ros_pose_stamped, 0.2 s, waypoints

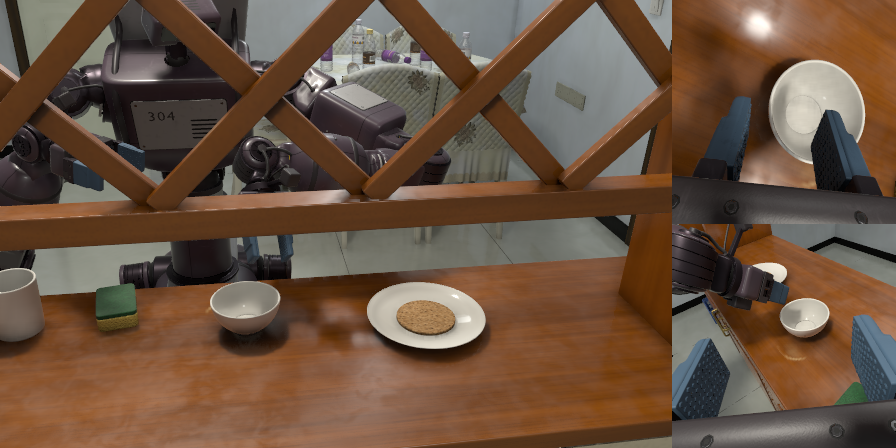R 542 -82 235, 52 84 -16, 85 -52 3, 94. L 651 165 114, 72 8 -69, 26 -95 16, 48. Camera 1603 134 629, -89 13 -44, 14 99 1
right_pose: {position: {x: 0.5419, y: -0.0825, z: 0.2353}, orientation: {x: -0.658, y: -0.382, z: -0.572, w: 0.307}}
right_gripper: {position: 0.0940}
left_pose: {position: {x: 0.6506, y: 0.1649, z: 0.1142}, orientation: {x: 0.905, y: 0.152, z: 0.396, w: 0.021}}
left_gripper: {position: 0.0484}

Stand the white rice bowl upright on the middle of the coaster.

right_pose: {position: {x: 0.5418, y: -0.0822, z: 0.2353}, orientation: {x: -0.657, y: -0.383, z: -0.572, w: 0.307}}
left_pose: {position: {x: 0.6494, y: 0.1534, z: 0.1123}, orientation: {x: 0.911, y: 0.129, z: 0.392, w: 0.015}}
